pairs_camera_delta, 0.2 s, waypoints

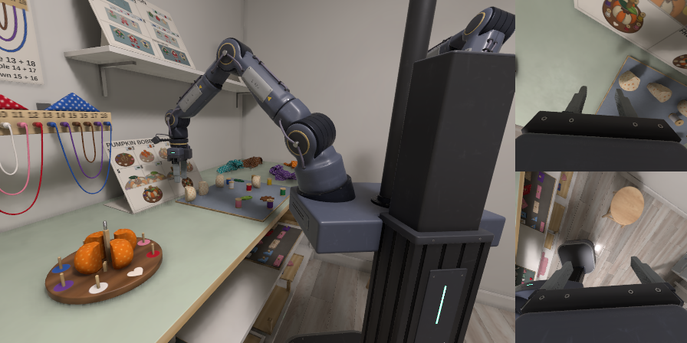R 673 -221 1040, -3 97 23, 99 0 12, 110. L -301 23 919, -2 97 23, 9 -22 97, 52. Base. Camera 378, 3 -97 -23

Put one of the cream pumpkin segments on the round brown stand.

R: position x=+0 y=+0 z=+0 rotation rx=+0.0 ry=+0.0 rz=+0.1 | L: position x=+16 y=-5 z=+57 rotation rx=+0.1 ry=+9.7 rz=+2.4 | base forward=+0 left=+0 turn_left=+0.0
